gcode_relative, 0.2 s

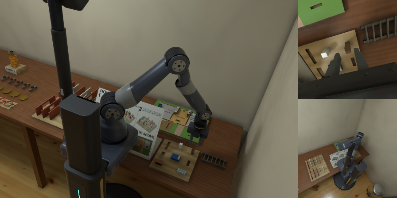R 307 -384 87, 0 0 -100, 2 -100 0, 35. Base. Camera -732 -497 1062, 76 30 -57, 42 -90 8

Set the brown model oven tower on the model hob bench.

G91 G1 X-1.3 Y-1.4 Z-1.9
